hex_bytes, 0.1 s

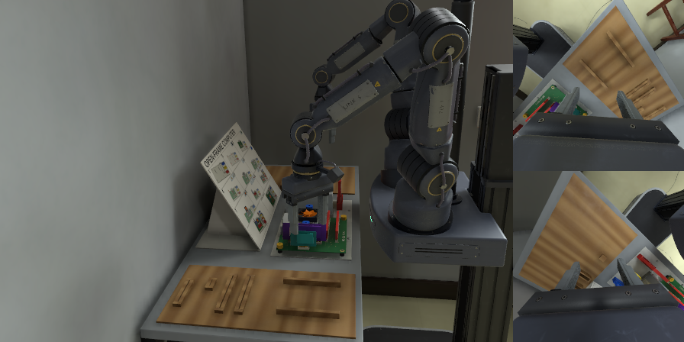R 218 502 1662, 0 100 0, 55 0 -83, 70. L 93 504 993, 0 100 0, -85 0 -53, 70. Base. Camera 679, -2 35 94, 100 5 0

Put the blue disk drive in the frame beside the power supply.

done
